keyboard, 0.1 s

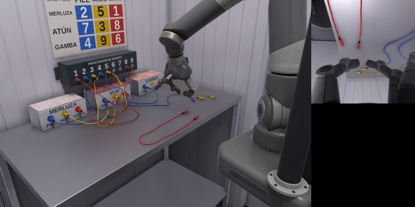R 110 377 1010, 17 93 32, -75 -9 66, 16, tips 0 -21 158, 30 124 157, 0 18 160, -30 125 157. Base. Camera 475, -1 39 92, 100 2 0

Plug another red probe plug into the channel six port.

> d3 f11 s1 i1 e2 l1 x1
